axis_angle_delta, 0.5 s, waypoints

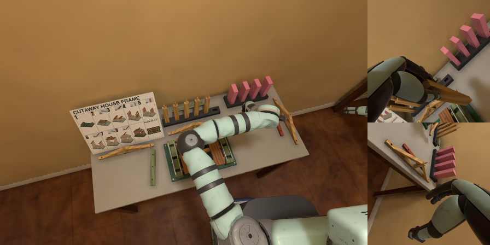R 540 -515 193, 36 -14 -92, 35 94 -1, 61, tips 13 3 104, 18 76 105, 3 76 105. L 508 77 333, 0 0 -100, -98 -18 0, 9, tips 12 -29 106, 18 -50 105, 3 -50 106. Base. Camera 104 375 1175, 42 -2 -91, -7 -100 -2

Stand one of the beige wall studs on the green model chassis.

right position: -0.1 0.0 0.1; rotation: -0.29 -0.95 -0.14 0.1; thumb: 0.0 0.0 0.0; index: 0.0 0.0 0.0; middle: 0.0 0.0 0.0
left position: -11.3 5.4 -6.3; gripper: 0.0; thumb: 0.0 -1.6 -0.5; index: -0.1 0.9 -0.3; middle: 0.1 0.7 -0.3
base: 0.0 0.0 0.0
